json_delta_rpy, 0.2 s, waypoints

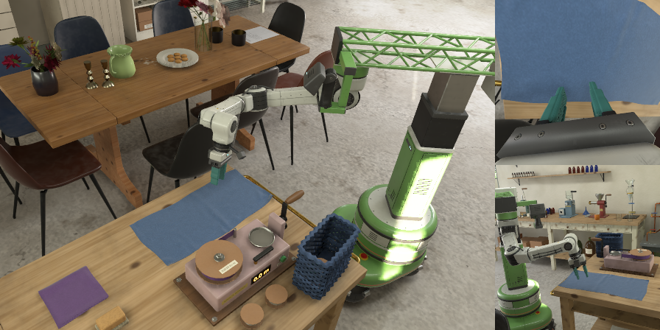R 824 363 922, 9 23 -97, 36 90 25, 44. Camera 712 1565 1966, 0 -78 -63, -100 -5 5

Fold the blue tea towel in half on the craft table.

{"arm": {"position": {"x": -13.1, "y": -19.0, "z": -3.5}, "rotation": {"roll": -2.6, "pitch": 1.8, "yaw": 8.9}, "grip": 0.44}}
